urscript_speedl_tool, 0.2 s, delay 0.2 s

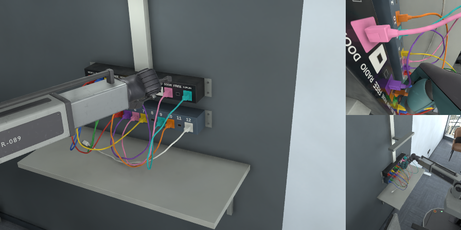R -177 554 1293, -37 -7 93, -18 98 0, 0, tips 12 39 122, 16 61 122, 7 33 70, -8 29 64, -17 31 56. Base. Camera 820, -2 46 89, 100 5 0

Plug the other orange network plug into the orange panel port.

speedl(in_tool([0.022, -0.004, 0.019, -0.06, -0.02, 0.14]), a=5)
rq_move(255)
set_thumb([0.000, 0.000, 0.000])
set_index([0.000, 0.000, 0.000])
set_middle([0.000, 0.000, 0.000])
set_ring([0.000, 0.000, 0.000])
set_little([0.000, 0.000, 0.000])
set_base([0.000, 0.000, 0.00])
